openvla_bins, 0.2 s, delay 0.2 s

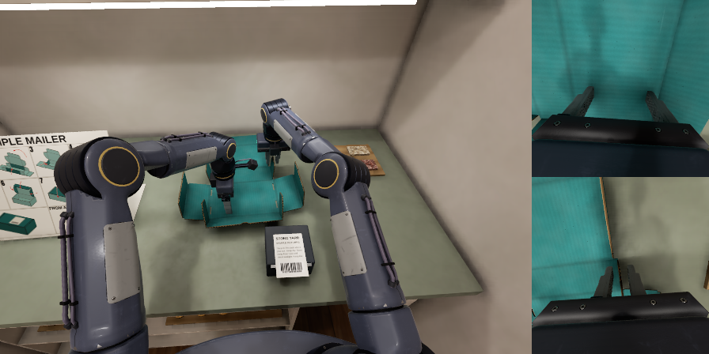R 24 -63 887, -2 57 82, 100 -6 6, 24. L -123 73 804, 0 69 72, 9 72 -69, 88. Base. Head -4 46. Camera 1505, 0 -69 -72

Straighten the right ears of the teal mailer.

125 125 130 133 126 125 55 128 128 128 128 128 128 205 128 128 128 128 128
